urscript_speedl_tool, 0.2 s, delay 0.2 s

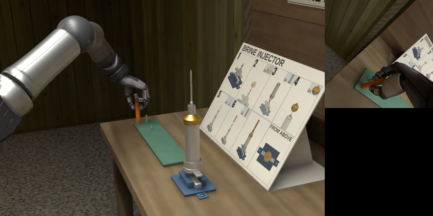R -97 471 1343, 0 100 0, 99 0 15, 10, tips 13 26 104, 20 49 105, 6 48 105, -8 34 55. Base. Camera 541, -1 34 94, 100 4 0

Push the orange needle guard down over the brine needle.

speedl(in_tool([0.001, 0.003, -0.026, 0.00, 0.00, -0.04]), a=5)
rq_move(255)
set_thumb([0.000, 0.021, -0.008])
set_index([-0.004, 0.005, -0.008])
set_middle([-0.004, 0.005, -0.008])
set_ring([0.000, 0.000, -0.005])
set_base([0.000, 0.000, 0.00])
